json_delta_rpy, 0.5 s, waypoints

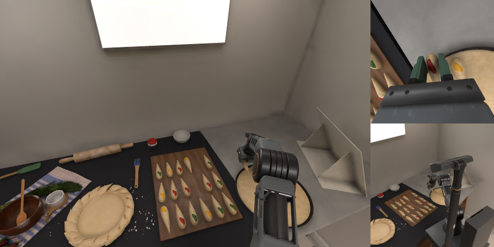R 671 -227 73, 37 -1 -93, -4 -100 -1, 28. Base. Camera 29 158 739, 84 -8 -54, -9 -100 0

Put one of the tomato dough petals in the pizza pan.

{"arm": {"position": {"x": -30.9, "y": -100.6, "z": -2.6}, "rotation": {"roll": -0.6, "pitch": -0.1, "yaw": -4.6}, "grip": 0.28}}
